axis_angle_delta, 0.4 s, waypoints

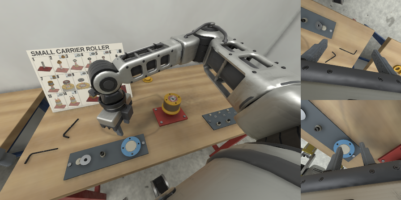R 333 -36 91, 0 0 -100, 73 -68 0, 42. L 305 265 183, 0 0 -100, 0 100 0, 110. Base. Camera 113 -37 419, 64 -32 -70, -45 -89 0

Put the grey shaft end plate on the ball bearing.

right position: -1.2 12.6 -3.4; rotation: 0.00 -0.01 1.00 25.8; gripper: 4.5
left position: 0.0 0.0 0.0; rotation: -0.99 -0.08 -0.11 0.1
base: 0.0 0.0 0.0
